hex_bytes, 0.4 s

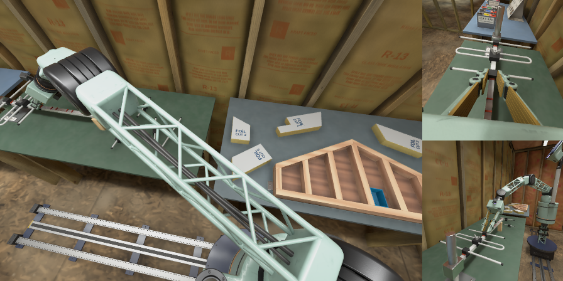R -888 660 663, -76 63 14, 18 0 98, 27. Base. Camera 800, 0 84 55, 100 0 0

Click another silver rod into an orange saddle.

778802873800800800FFC800800800
